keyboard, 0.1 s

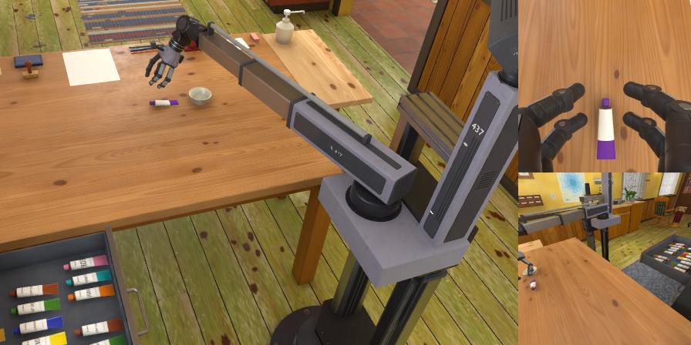R -282 1157 1734, -50 84 -21, -38 0 92, 39, tips 18 -28 147, 18 28 147, -18 28 146, -18 -28 146. Camera 2030, 7 68 73, 99 -10 0

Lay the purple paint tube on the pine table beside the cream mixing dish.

> r11
